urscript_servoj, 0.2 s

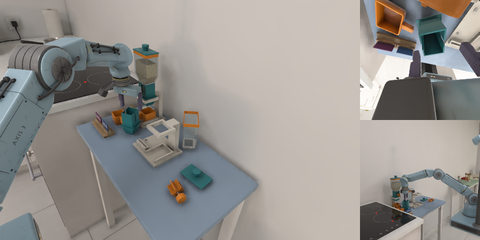R joints -38 50 -4 58 -22 86 -20, 588 390 136, 0 0 -100, 50 -87 0, 72. Torso joints 448. Base. Camera 260 -329 564, 56 62 -55, 76 -64 6
servoj([-0.6691, 0.8768, -0.0749, 1.0040, -0.3764, 1.4988, -0.3551])
rq_move(0)
set_torso([0.448])
set_base([0.000, 0.000, 0.0000])

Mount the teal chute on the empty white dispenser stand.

servoj([-0.6687, 0.8949, -0.0691, 1.0354, -0.3543, 1.4372, -0.3296])
set_base([0.000, 0.000, -0.0001])
